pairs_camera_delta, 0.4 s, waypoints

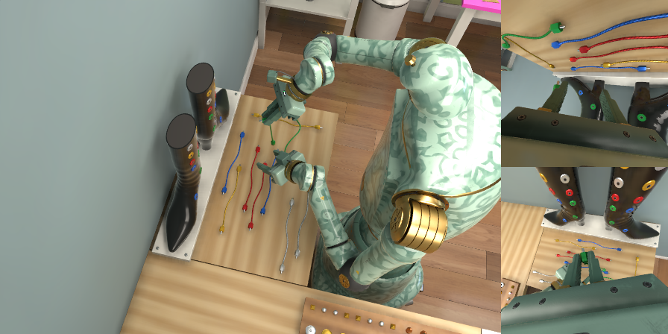R 48 -136 1375, -57 49 66, -20 -86 47, 14. L 58 -23 1556, -55 -26 79, -75 58 -33, 60. Base. Camera 1459, 2 -48 -88

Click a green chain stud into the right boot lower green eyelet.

R: position x=-11 y=-15 z=+8 rotation rx=+0.2 ry=+1.8 rz=+4.3 grip=-14 | L: position x=-1 y=-40 z=+21 rotation rx=+0.1 ry=+0.1 rz=+0.1 | base forward=+0 left=+0 turn_left=+0.0
